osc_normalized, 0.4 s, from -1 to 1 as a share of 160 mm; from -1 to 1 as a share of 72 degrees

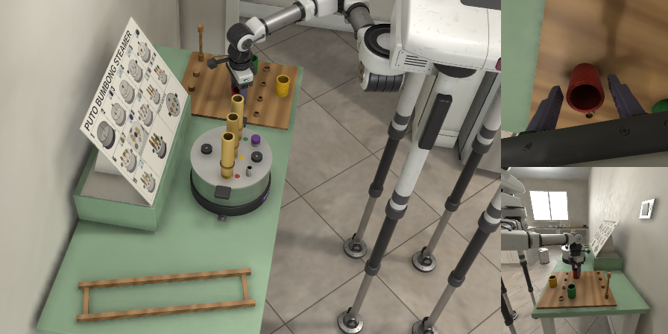R 636 -137 57, -1 0 -100, 51 -86 0, 61. Base. Camera 437 1314 1481, 6 -63 -77, -99 -16 5

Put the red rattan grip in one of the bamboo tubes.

[0.003, 0.003, -0.009, 0.000, 0.000, 0.000, 0.62, 0.000, 0.000, 0.000]
